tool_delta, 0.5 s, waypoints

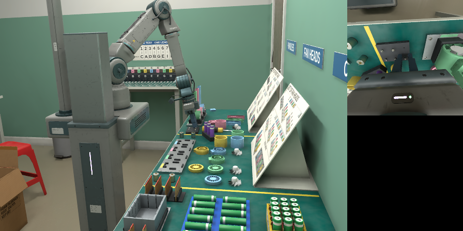R 90 457 1610, 22 97 -4, 16 0 99, 16. Base. Camera 1285, -1 24 97, 100 4 0

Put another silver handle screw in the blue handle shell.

R500500500500500500486 B500500500
